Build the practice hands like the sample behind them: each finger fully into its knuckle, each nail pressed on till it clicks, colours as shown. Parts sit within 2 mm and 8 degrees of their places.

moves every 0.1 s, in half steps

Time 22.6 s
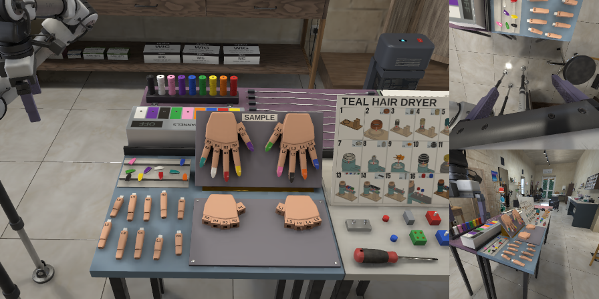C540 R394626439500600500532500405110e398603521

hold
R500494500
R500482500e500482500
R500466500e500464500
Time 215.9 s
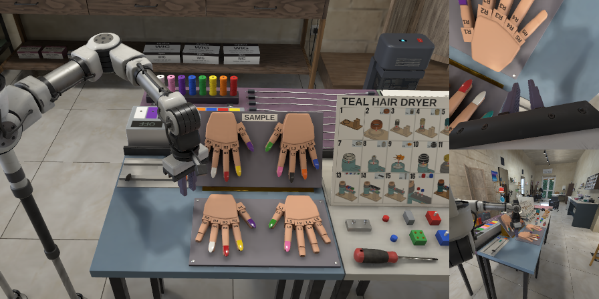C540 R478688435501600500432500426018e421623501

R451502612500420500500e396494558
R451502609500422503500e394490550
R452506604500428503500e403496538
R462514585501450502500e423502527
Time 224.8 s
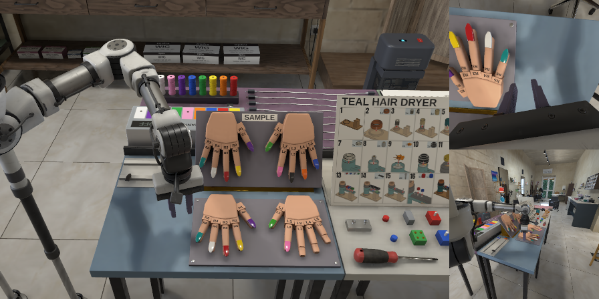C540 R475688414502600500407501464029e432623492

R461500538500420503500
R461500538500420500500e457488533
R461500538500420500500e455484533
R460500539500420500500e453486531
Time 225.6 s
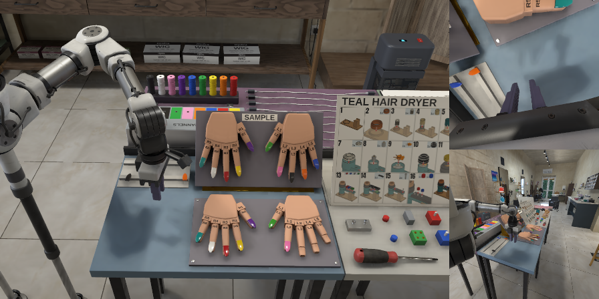C540 R459688430500600500493500400022e413619505

R461500538500420500500e444488526
R460500539500420500500e440484524
R458500538501420502500e442482520
R460500539501420502500e439488520
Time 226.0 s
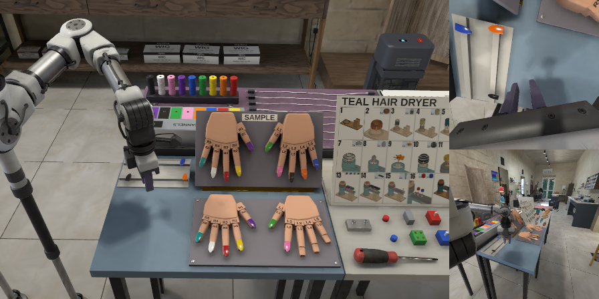C540 R451688438500600500548500412022e401617510

R461500538500422500500e436492519
R461500538500422500500e435488515
R460502536500420500500e433488514
R458504540500420500500e426490512
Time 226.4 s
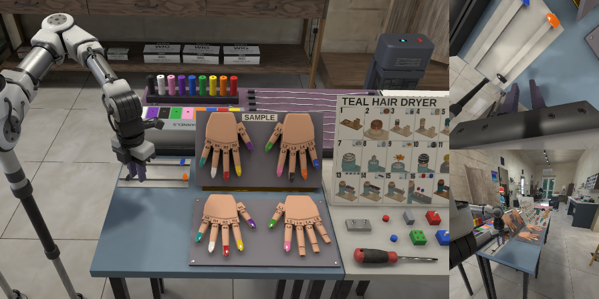C540 R443688445501600500587499451022e388615514

R455506543500424500500e421490509
R456514542500442500500
R464522535500462500500
R477522523500482500500
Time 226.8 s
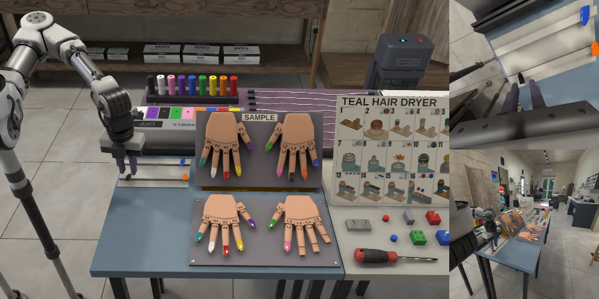C540 R435691453501600499599499486022e372614515

R490518510
hold
hold
R500500500
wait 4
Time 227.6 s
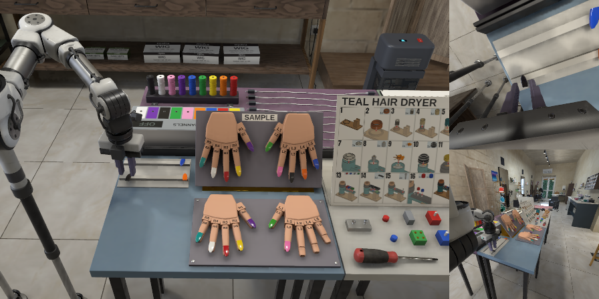C540 R434693454501600500599499487022e371615515

R499504498
R499510498
R499514498498500501500
R500516500
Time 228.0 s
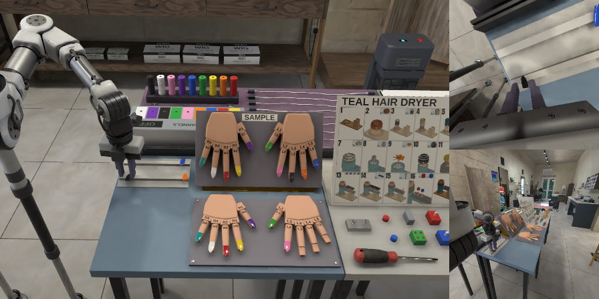C540 R434695454500600499599500487022e371616516

R500514500
R500510500
R500506500
R500504500
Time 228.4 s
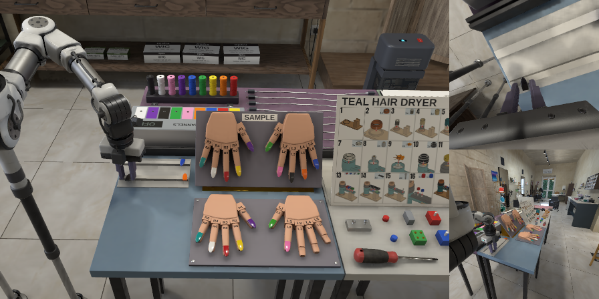C540 R434697454500600499599500487022e371618516

hold
R500502500
R500500500500500500478
R500500500
hold
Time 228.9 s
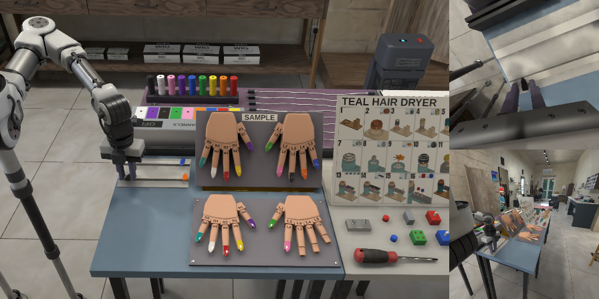C540 R434697454500600499599500487020e371618516

hold
hold
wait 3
R500494500
R500484500
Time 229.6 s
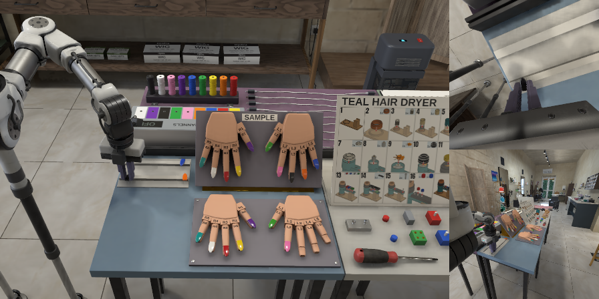C540 R434697454500600499599500487013e371618516

R500474500
R500468500
R500472500
R500478500
